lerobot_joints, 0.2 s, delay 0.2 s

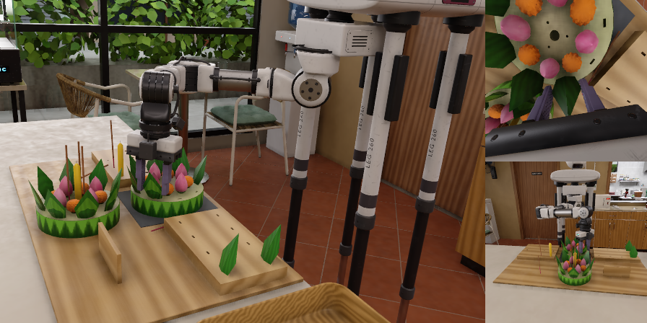R joints 42 89 -84 104 -91 95 -162, 739 90 83, 4 1 -100, -69 72 -2, 48. Torso joints 629. Base. Camera 1108 1036 517, -50 -79 -34, -85 52 6
{"j1.pos": 41.5, "j2.pos": 88.9, "j3.pos": -83.8, "j4.pos": 103.8, "j5.pos": -91.2, "j6.pos": 94.6, "j7.pos": -161.9, "grip.pos": 43, "t1.pos": 628.8, "forward.pos": 0.0, "left.pos": 0.0, "turn_left.pos": 0.0}

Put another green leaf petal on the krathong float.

{"j1.pos": 41.6, "j2.pos": 88.8, "j3.pos": -84.0, "j4.pos": 103.9, "j5.pos": -91.4, "j6.pos": 94.5, "j7.pos": -161.9, "grip.pos": 57, "t1.pos": 628.8, "forward.pos": -0.2, "left.pos": -0.1, "turn_left.pos": 0.0}
